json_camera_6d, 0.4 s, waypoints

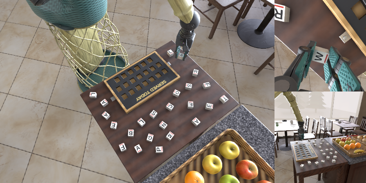R 242 -205 1040, 5 47 88, -91 -34 23, 29. Base. Camera 1768, -4 -46 -89
{"arm": {"position": [0.242, -0.205, 1.040], "rotation": [-0.404, 0.817, -0.412, -0.914, -0.337, 0.227], "gripper": 0.029}, "base": [0.000, 0.000, 0.000]}

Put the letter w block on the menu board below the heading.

{"arm": {"position": [0.172, -0.155, 1.006], "rotation": [-0.732, 0.618, -0.287, -0.680, -0.634, 0.367], "gripper": 0.022}, "base": [0.000, 0.000, 0.000]}
